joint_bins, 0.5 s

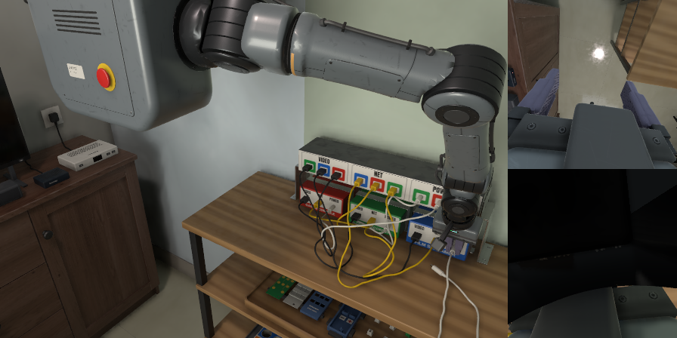R joints 61 73 -112 79 -16 -3 98, 443 -561 50, 40 0 -92, 0 -100 0, 11. L joints 130 72 -127 128 -84 9 142, 360 369 359, 0 0 -100, 0 -100 0, 94. Torso joints 560. Base. Camera -471 -667 704, 69 55 -46, 60 -80 -5

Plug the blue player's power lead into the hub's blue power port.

130 134 129 134 127 126 126 56 128 128 128 128 128 128 128 255 128 128 128 128
